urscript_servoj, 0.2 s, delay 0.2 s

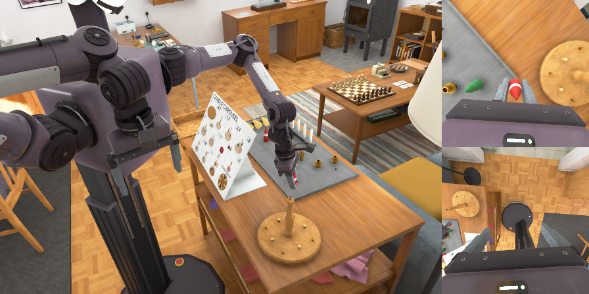R joints 163 47 -116 138 -75 54 -154, 292 -163 1242, 0 0 -100, -50 -87 0, 110. L joints 81 68 -113 105 -48 -21 -54, 457 335 871, 26 3 -97, 8 -100 0, 27. Torso joints 814. Base. Camera 690 -515 1651, -43 70 -57, 88 47 -9
servoj([2.8477, 0.8164, -2.0226, 2.4051, -1.3172, 0.9459, -2.6801]) # right
rq_move(0) # right
servoj([1.4140, 1.1930, -1.9701, 1.8384, -0.8396, -0.3605, -0.9444]) # left
rq_move(193) # left
set_torso([0.814])
set_base([0.000, 0.000, 0.0000])

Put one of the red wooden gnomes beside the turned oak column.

servoj([2.8474, 0.8172, -2.0227, 2.4062, -1.3165, 0.9448, -2.6791]) # right
servoj([1.3978, 0.9886, -1.9471, 1.9344, -0.9390, -0.4707, -0.7051]) # left
rq_move(255) # left
set_base([0.000, 0.000, -0.0006])
